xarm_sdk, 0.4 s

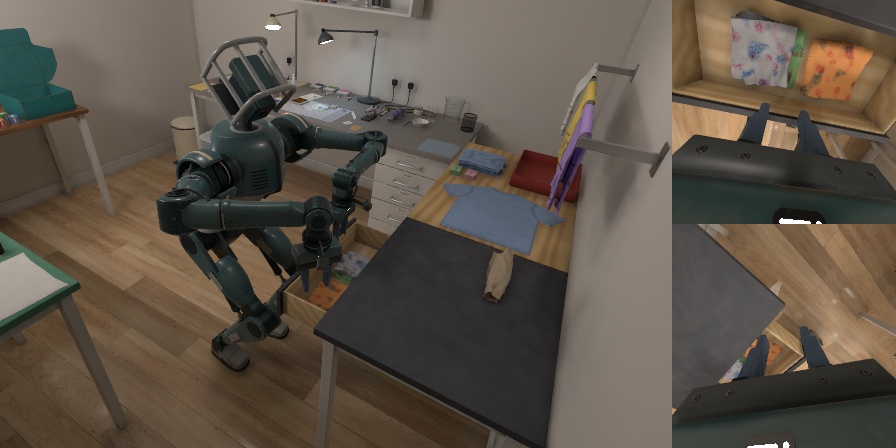R 499 -299 917, 1 1 -100, -58 -82 -1, 44. L 376 48 813, 0 0 -100, 0 -100 0, 40. Base. Camera 870 -914 1592, -39 73 -57, 86 51 6
right.set_servo_cartesian([499.1, -299.0, 917.1, -179.3, -0.2, -35.4])
right.set_gripper_position(337)
left.set_servo_cartesian([375.7, 47.6, 812.7, -179.7, -0.1, -0.2])
left.set_gripper_position(309)
base.move(0.0, 0.0, 0.0)

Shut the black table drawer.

right.set_servo_cartesian([499.0, -299.0, 917.2, -179.3, -0.2, -35.4])
left.set_servo_cartesian([369.5, 46.0, 812.8, -179.2, -1.2, -6.4])
left.set_gripper_position(275)
base.move(-0.2, 0.0, 0.0)
